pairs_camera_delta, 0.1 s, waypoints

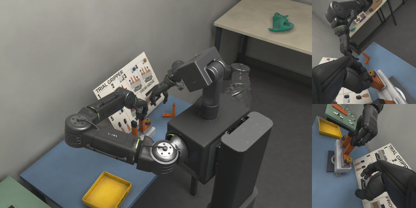R 18 -7 1686, 1 76 65, -99 11 -12, 34, tips 13 16 104, 20 63 105, 5 63 105, -9 34 56, -18 33 50. L -66 56 1584, 1 76 65, -58 53 -61, 10, tips 13 -28 103, 19 -50 105, 5 -50 104, -9 -34 54, -18 -33 49. Base. Camera 2035, -1 -76 -65

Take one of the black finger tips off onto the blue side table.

R: position x=+0 y=+0 z=+0 rotation rx=-0.1 ry=+0.0 rz=+0.2 grip=+1 thumb thumb_x=+0 thumb_y=-1 thumb_z=+0 index index_x=+1 index_y=+0 index_z=+0 middle middle_x=+0 middle_y=+1 middle_z=+0 ring ring_x=+0 ring_y=+0 ring_z=+0 little little_x=+1 little_y=+0 little_z=+0 | L: position x=-1 y=-15 z=-12 rotation rx=-0.5 ry=-0.2 rz=-0.5 grip=-10 thumb thumb_x=+5 thumb_y=-34 thumb_z=-19 index index_x=-3 index_y=+19 index_z=-9 middle middle_x=-1 middle_y=+17 middle_z=-9 ring ring_x=+0 ring_y=+0 ring_z=-2 little little_x=+1 little_y=+0 little_z=-1 | base forward=+0 left=+0 turn_left=+0.0
